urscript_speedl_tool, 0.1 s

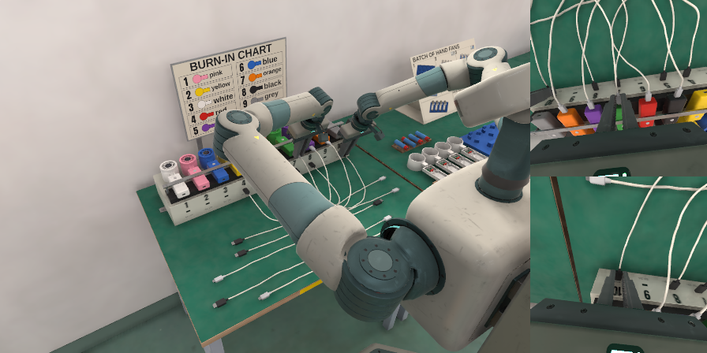R 264 803 1143, -19 92 33, -87 0 -49, 16. L 80 727 1041, -19 92 33, -87 0 -49, 12. Base. Camera 1657, -3 62 78, 100 5 0

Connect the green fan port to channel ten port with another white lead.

speedl(in_tool([-0.024, 0.000, 0.013, 0.00, 0.00, 0.00]), a=5) # right
rq_move(255) # right
speedl(in_tool([-0.023, -0.001, 0.008, 0.00, 0.00, 0.00]), a=5) # left
rq_move(255) # left
set_base([0.000, 0.000, 0.00])
